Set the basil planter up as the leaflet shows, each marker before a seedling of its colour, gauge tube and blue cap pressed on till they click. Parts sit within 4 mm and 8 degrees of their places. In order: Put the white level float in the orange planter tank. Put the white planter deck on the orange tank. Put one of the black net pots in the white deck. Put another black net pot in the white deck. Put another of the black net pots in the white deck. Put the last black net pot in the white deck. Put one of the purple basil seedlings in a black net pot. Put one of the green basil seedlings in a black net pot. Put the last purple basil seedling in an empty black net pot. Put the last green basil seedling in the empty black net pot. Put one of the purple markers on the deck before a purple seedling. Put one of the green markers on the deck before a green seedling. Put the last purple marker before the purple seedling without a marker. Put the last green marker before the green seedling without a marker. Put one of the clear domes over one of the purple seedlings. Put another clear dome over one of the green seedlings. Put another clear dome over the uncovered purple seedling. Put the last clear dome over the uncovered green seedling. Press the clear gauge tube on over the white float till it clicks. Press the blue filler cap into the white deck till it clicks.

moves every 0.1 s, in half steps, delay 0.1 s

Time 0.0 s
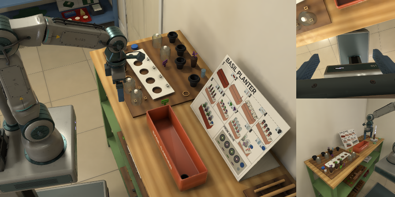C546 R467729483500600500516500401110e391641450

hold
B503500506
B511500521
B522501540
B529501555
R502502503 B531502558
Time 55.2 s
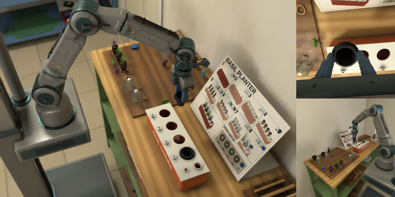C546 R526745483500600501536501407046e445655490

R490516386
R492526389499500498500
R492538410
R495544443
R499536473
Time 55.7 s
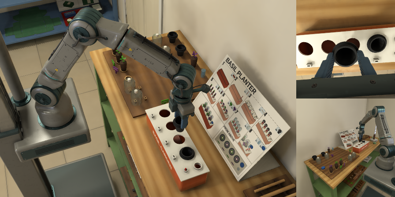C546 R524752456500600500536500407046e448658481

R500518491
hold
hold
hold
R500516500
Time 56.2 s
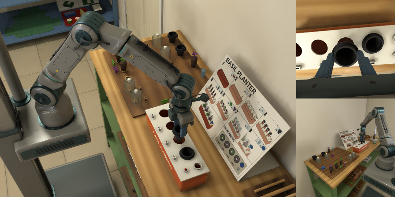C546 R524755454500600500536500407046e449659481

R500534500
R500542500
R500538500
R498532501
R498526501
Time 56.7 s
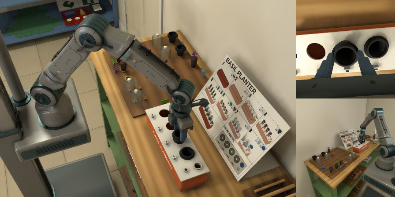C546 R524764454500600500536500407046e453661480

R500520500
R499518498
hold
R500504500
hold
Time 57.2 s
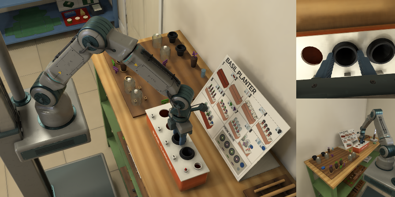C546 R524768454500600500536500407046e454663479

hold
R500500500500500500514
R500500500500500500512
hold
hold
R499496503
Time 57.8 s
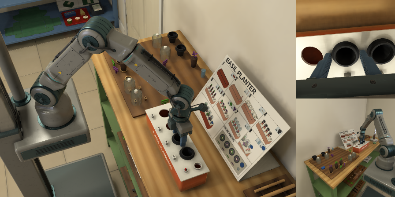C546 R524768454500600500536500407058e454663479

R500474512
R500454525
R505450557
R508460587501500497500
R509470605
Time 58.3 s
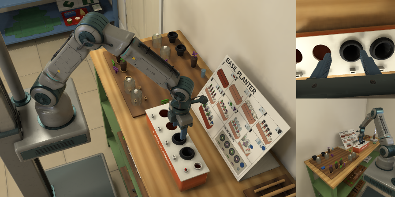C546 R524760462501600500536500407058e450659485

R507478609502500496500
R510484610
R510488611502500496503
R509490612
R508492611501500497500
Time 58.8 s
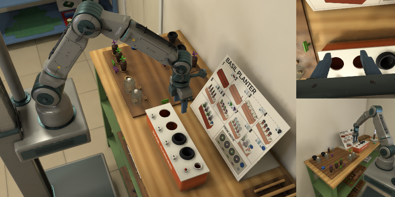C546 R527755491504600501536500407061e447656495

R508496611502500496500
R510498611502500496500
R508498611502500496500
R508500611501500497503
R508502611501500497500
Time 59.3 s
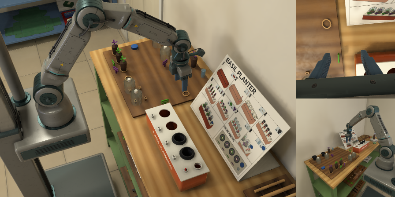C546 R529754520507600503536500407063e448658506

R510502610502500496500
R510504610502500496500
R508506611502500496500
R509508612502500496500
R510508611501500495500
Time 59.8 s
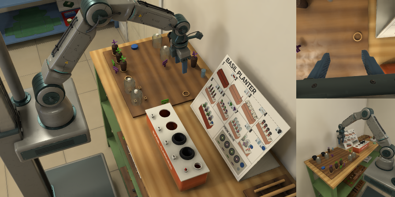C546 R532755549510599504536500407064e452664518

R510510610
R508512611502500496500
R508514611502500496500
R509516608502500496500
R509520608502500496500
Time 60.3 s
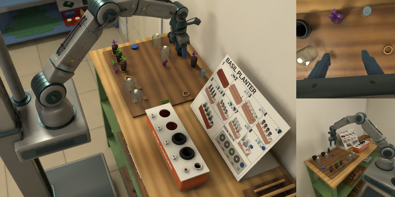C546 R534758578513599505535500406064e456675534

R509524608502500496500
R507532604501500495500
R507540597
R506544570
R505542541
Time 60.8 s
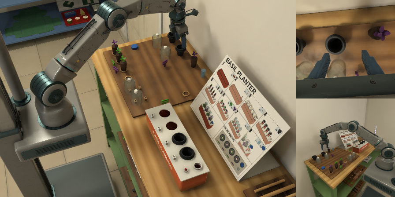C546 R537766605516599505535500406064e460694549

R503524517
R500508504
hold
hold
hold
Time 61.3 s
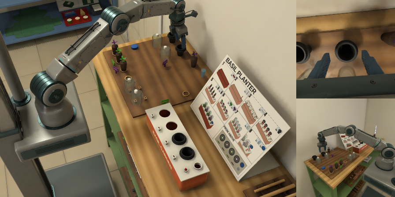C546 R537770608516599506535500406064e461697550

hold
R502516499
R502534499
R501538497
R499528498
R499514498
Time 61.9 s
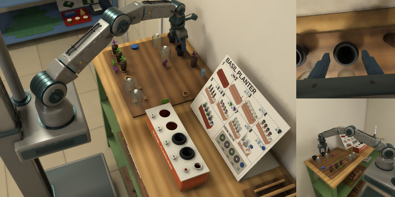C546 R537776608516599506535500406064e462699551

hold
hold
R500498500500500500479
hold
R500500500
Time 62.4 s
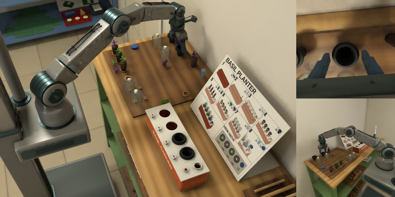C546 R537777608516599506535500406046e462699551

hold
R500496500
R501474497500500500495
R499448489
R496428465
R491422440
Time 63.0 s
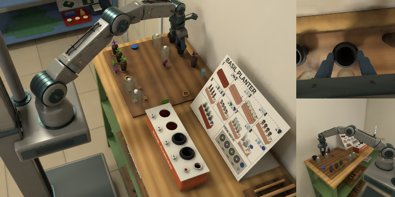C546 R537771607516599506535500406046e460693548

R489428416
R487440404
R486452398
R485460396
R485466393
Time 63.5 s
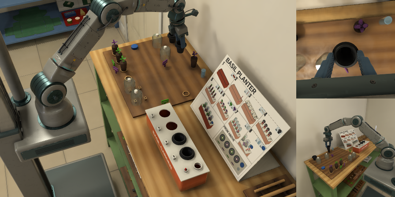C546 R534755584516598506535500406046e453671532

R486470391500500500500
R485474389
R485476389
R485480389
R485484389
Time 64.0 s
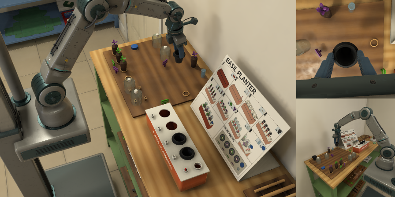C546 R530748555517598507536500407046e444658516

R485486389
R485488389
R485490389
R484494387
R486496386
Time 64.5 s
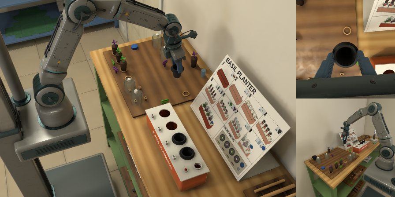C546 R525745526517598507536500407046e437651503

R486498386
R484500387
R484504387
R485508389
R485514389
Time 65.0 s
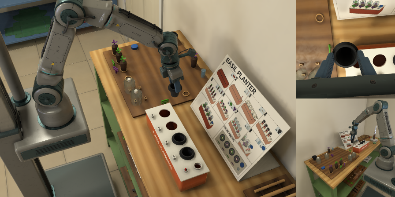C546 R521745496517598506536500407046e433649494

R486522391
R486530398
R489538428
R493540460
R498528485
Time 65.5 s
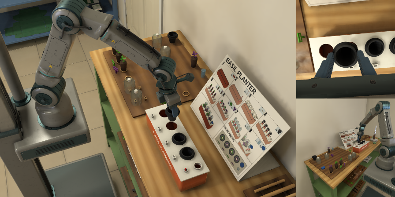C546 R517752472516598507536500407046e435650487

hold
hold
R500498500
R500502500
R500518500
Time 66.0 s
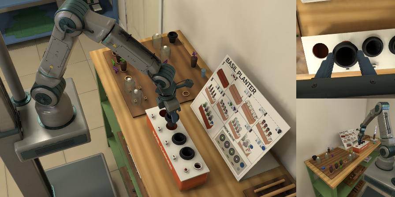C546 R517755471516598506536500407046e436651487

R500534500
R500540500
R500536500
R500532500
R500528500
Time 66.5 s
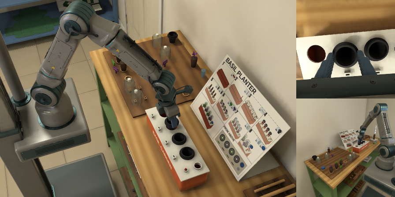C546 R517764471516598506535500407046e441653486

R500522500
R500516500
R500510500
hold
hold
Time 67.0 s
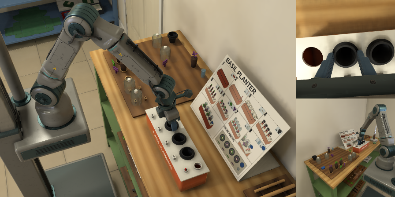C546 R518768471516598506536500407046e443654485

R498500501
R500500500500500500515
R500500500500500500511
hold
hold
R499496503
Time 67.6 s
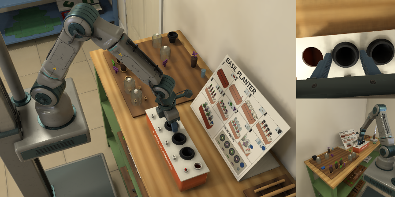C546 R518768471516598506536500407057e443654485

R501474513
R502452531
R504448564500496500500
R506460596501494497500
R507472613501492497500
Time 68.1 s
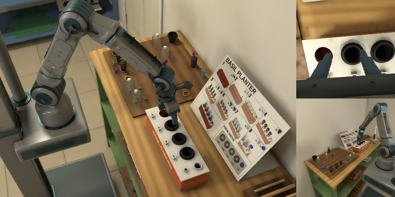C546 R518759480516598507537500407057e437651490

R506480616501492497503
R509484617502492496500
R507488618502494496500
R506490619502492496500
R506494619502492496500
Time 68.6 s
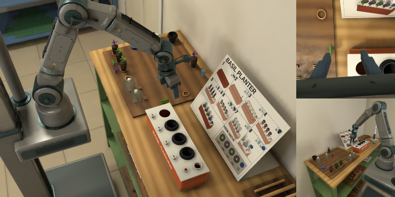C546 R520754511519598509543500410060e436650500

R507496618502492496500
R507498618502492496503
R507498618502492496500
R507500618502492496500
R506502619502494496500
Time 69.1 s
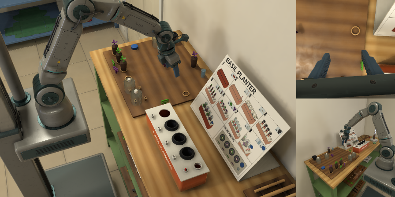C546 R522754542522597512549500413063e439654511

R506502619502494496500
R507504618502492496500
R507504618503492498503
R506506616503492498500
R505508617502492496500
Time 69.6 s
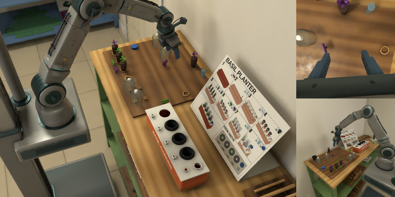C546 R524754573523596515555500416066e445661524

R507510618502492496500
R507512618502492496500
R506514616502492496500
R505516617504494495500
R506520616504494495500
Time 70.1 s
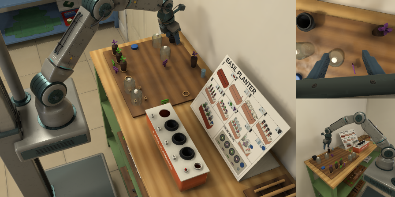C546 R526757604524595518561500420066e450674541

R507524613502492496500
R506532612502492496500
R505538605503492498500
R503544579503496498500
R504542548
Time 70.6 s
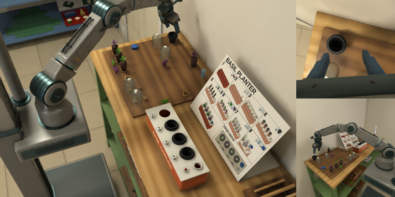C546 R528765633525594522566500424066e455697557

R503524521
R501508506
hold
hold
hold
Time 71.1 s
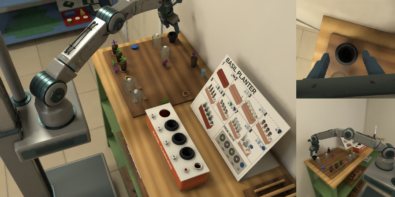C546 R528770637526594522565500424066e455702560

hold
R502518499
R502534499
R502538499
R499526498
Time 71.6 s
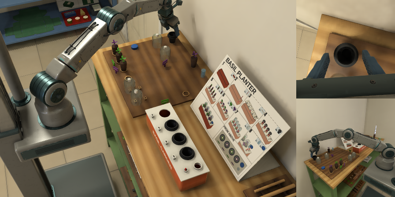C546 R529775637526594522565500424066e456704560

R499514498
hold
hold
R500500500500500500477
hold
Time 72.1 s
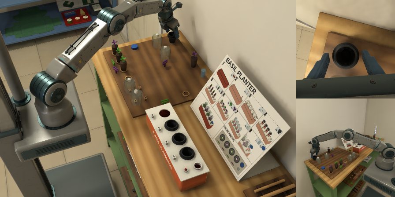C546 R528777637526594522565500424058e456704560

hold
R500500500500500500495
R499496498
R500474496
R499448489
R496430465500502500500
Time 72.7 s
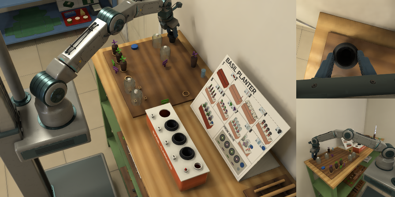C546 R528774637526594522565500424046e455701559

R493424439500504500500
R492428417500506500500
R489440405498508501500
R489454396498508501500
R488462394500508500500
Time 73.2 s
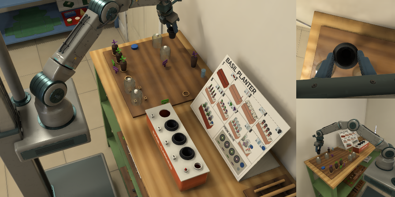C546 R526757618527594521562500421046e449676545

R489466391500508500500
R489470391498508501500
R489476391498508501500e467446443
R489478391499508503500e466450444
R488480390501508502500
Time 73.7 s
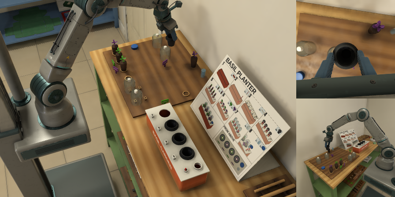C546 R523749589529594519556500417046e440660528

R490482389500506500500
R489486387498506501500
R490488389498508501500
R490490389498508501500
R489490387498508501500
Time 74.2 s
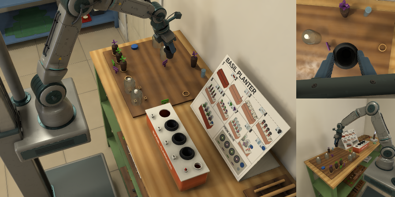C546 R520745560530594518550500414046e432650513

R489492387500508500500
R488496390500508500500
R487498388500508500500
R489500387498508501500
R489502387498508501500
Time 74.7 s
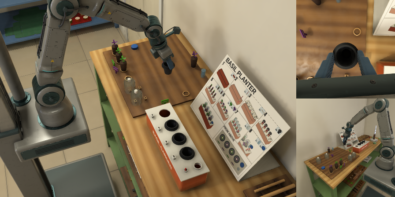C546 R516744531531594516544500410046e424646502

R490506389498508501500
R488510390500508500500
R488512390500508500500
R488522390500506500500
R488530399500506500500
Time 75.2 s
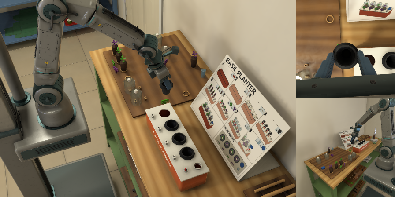C546 R513746502532594513538500407046e420644495

R492538426
R495540459498502501500
R498526485
R500510496
hold
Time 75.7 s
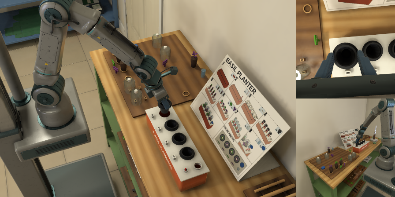C546 R511754488532594512536500407046e424646492

hold
R501516502
R501534502
R500542500
R500538500
